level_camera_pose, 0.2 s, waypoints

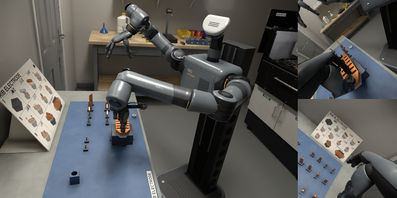R -128 344 1159, 0 100 0, -97 0 -23, 96, tips 17 -13 122, 29 106 123, 6 107 125, -18 107 121. L -62 524 768, 0 100 0, 7 0 -100, 9, tips 17 -29 123, 25 -63 125, 6 -44 64, -14 -42 57. Base. Camera 650, 4 45 89, 100 -9 0
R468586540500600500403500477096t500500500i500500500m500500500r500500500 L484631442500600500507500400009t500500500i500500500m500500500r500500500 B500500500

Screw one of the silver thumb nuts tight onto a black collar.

L484631443500600500470500404000t500490497i499507498r500501501
